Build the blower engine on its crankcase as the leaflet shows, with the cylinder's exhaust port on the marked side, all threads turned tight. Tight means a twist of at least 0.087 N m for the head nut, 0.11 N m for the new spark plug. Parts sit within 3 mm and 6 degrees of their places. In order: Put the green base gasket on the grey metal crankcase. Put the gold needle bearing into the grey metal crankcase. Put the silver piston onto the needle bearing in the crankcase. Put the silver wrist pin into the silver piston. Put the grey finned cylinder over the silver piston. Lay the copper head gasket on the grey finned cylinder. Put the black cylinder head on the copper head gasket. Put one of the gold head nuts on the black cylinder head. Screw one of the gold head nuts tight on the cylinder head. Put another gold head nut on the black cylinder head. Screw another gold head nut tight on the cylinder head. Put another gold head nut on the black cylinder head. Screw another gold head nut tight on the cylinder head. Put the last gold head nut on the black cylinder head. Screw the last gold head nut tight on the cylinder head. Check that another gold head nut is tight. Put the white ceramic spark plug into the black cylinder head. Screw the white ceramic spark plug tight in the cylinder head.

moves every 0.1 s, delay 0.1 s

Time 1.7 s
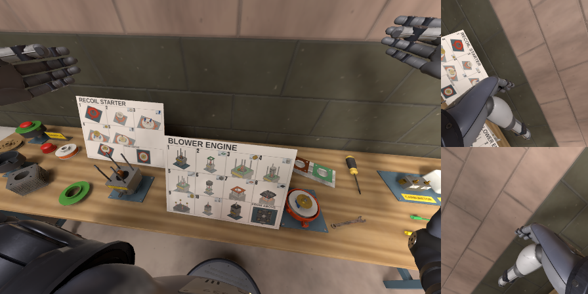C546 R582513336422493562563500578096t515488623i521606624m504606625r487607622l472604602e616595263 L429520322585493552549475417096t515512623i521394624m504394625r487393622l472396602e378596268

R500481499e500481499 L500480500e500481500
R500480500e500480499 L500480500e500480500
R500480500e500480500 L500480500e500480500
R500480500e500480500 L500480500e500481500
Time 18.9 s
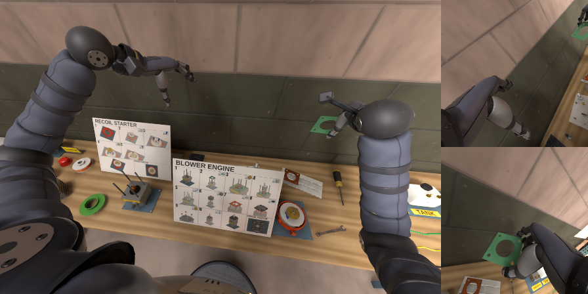C546 R595578347511592538562464570049t515505624i515594626m506545563r490543556l478542551e599606269 L468557364525593528440537429096t515512623i521394624m504394625r487393622l472396602e386570302

B500500516
B500500527
R498499501 L498500500 B500500528
B500500517
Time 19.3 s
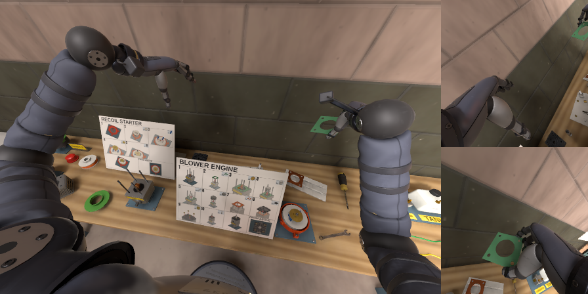C546 R595578347510592538562464570049t515505624i515594626m506545563r490543556l478542551e599606269 L468557364524593528440537429096t515512623i521394624m504394625r487393622l472396602e385570302

R500500499 B498500509
B494500512
R503500498500500500500 B488500523
R499499498 B483500535
